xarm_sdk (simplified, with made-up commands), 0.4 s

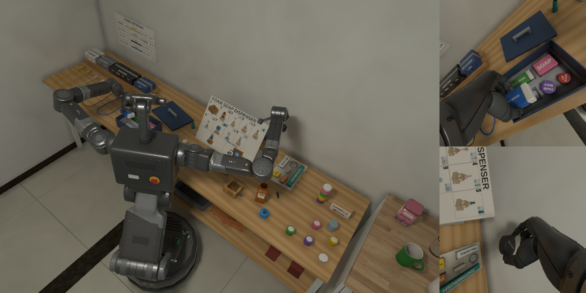R 371 -650 317, 9 -46 -88, 98 19 0, 28, tips 15 17 124, 15 75 126, 6 45 63, -10 43 56, -22 41 51. L 502 290 138, -22 12 -97, -84 47 25, 28, tips 15 -17 124, 15 -75 125, 6 -45 63, -10 -43 56, -22 -42 51. Base. Camera -960 -394 1482, 69 4 -72, 13 -99 8
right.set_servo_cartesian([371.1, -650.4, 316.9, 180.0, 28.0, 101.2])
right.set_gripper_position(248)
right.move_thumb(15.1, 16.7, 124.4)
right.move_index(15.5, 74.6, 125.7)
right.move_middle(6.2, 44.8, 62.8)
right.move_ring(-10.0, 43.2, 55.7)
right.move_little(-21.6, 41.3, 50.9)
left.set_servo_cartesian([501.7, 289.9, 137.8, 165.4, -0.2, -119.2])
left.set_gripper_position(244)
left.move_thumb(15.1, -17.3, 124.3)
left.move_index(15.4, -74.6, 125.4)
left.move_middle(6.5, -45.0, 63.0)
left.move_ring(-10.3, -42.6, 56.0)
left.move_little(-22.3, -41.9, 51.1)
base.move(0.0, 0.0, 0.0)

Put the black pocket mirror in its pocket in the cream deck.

right.set_servo_cartesian([371.1, -659.8, 304.5, 180.0, 27.9, 100.5])
right.set_gripper_position(110)
right.move_thumb(16.1, 35.2, 121.3)
right.move_index(17.2, 56.7, 122.3)
right.move_middle(6.2, 44.6, 63.2)
right.move_ring(-10.0, 42.7, 55.9)
right.move_little(-20.9, 40.5, 51.8)
left.set_servo_cartesian([500.0, 292.6, 131.6, 165.4, -0.2, -119.5])
left.set_gripper_position(112)
left.move_thumb(16.0, -35.5, 121.2)
left.move_index(16.5, -57.5, 122.2)
left.move_ring(-10.7, -42.1, 55.8)
left.move_little(-21.9, -42.0, 51.1)
base.move(0.0, -0.2, 0.0)
